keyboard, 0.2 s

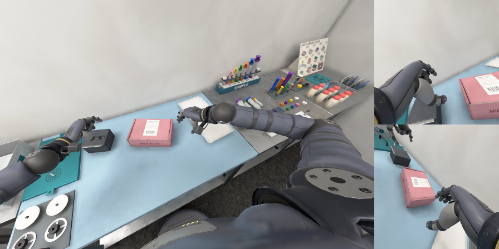R -4 459 383, -20 97 12, -72 -23 66, 69, tips 15 5 124, 21 89 125, 4 88 126, -12 89 122, -27 87 110. L -399 449 359, 27 76 59, 24 54 -81, 42, tips 15 -8 124, 15 -85 126, 6 -44 74, -10 -40 66, -22 -39 60. Base. Head -19 50. Camera 1507, 0 76 65, 100 0 0

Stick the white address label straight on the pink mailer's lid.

esc
